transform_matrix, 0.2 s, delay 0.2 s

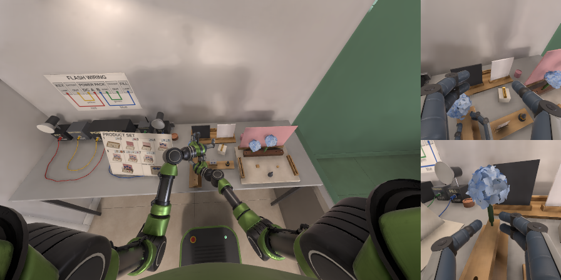R 595 60 865, 95 24 -21, 25 -97 0, 29, tips 0 -24 145, 12 22 147, -12 22 147. L 585 -6 1051, 84 -37 -39, -41 -91 -3, 74, tips 0 46 146, 12 -45 147, -12 -45 147. Base. Camera 106 -4 1669, 60 -4 -80, -6 -100 0
right matrix: 0.208 0.248 0.946 0.595 0.053 -0.969 0.242 0.060 0.977 0.000 -0.215 0.865; gripper: 0.029; thumb: 0.000 -0.024 0.145; index: 0.012 0.022 0.147; middle: -0.012 0.022 0.147
left matrix: 0.343 -0.411 0.845 0.585 -0.184 -0.911 -0.368 -0.006 0.921 -0.030 -0.388 1.051; gripper: 0.074; thumb: 0.000 0.046 0.146; index: 0.012 -0.045 0.147; middle: -0.012 -0.045 0.147
base: 0.000 0.000 0.000

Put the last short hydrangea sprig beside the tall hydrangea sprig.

right matrix: 0.218 0.256 0.942 0.630 0.063 -0.967 0.249 0.070 0.974 0.005 -0.227 0.856
left matrix: 0.343 -0.411 0.845 0.585 -0.186 -0.911 -0.368 -0.006 0.921 -0.031 -0.389 1.051; thumb: 0.000 0.045 0.146; index: 0.012 -0.045 0.146
